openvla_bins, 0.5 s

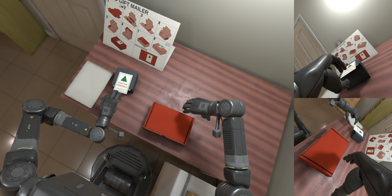R 238 80 848, 16 32 93, -91 -32 27, 96, tips 15 -12 123, 21 105 124, 4 106 126, -13 107 121, -29 105 102. L -156 -3 929, 19 -48 86, -19 84 51, 28, tips 15 -25 124, 24 -69 125, 6 -69 125, -10 -40 66, -21 -39 60. Base. Camera 1870, 1 -29 -96

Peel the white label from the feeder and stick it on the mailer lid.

128 128 128 128 128 128 255 128 128 128 128 128 128 128 128 128 128 128 128 128 128 128 136 102 142 128 128 128 76 128 128 128 128 128 128 128 128 128 128 128 128 128 128 128 128 128 128
